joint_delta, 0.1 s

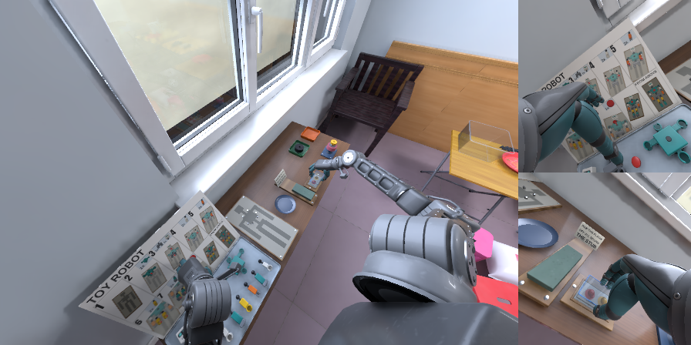R joints -46 42 43 85 88 -48 -51, 251 -680 54, -1 0 -100, 100 1 -1, 41, tips 15 18 124, 23 74 125, 7 73 125, -10 42 56. L joints 15 10 -55 122 -13 -100 53, 389 -17 179, 0 0 -100, -100 0 0, 96, tips 15 12 123, 21 -106 124, 4 -106 125, -13 -107 122. Torso joints 357. Base. Camera 202 -61 813, 34 -49 -80, -82 -57 0

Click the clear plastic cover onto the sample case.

R503501497497499501500485t501518496i499490498m500490497r500499500
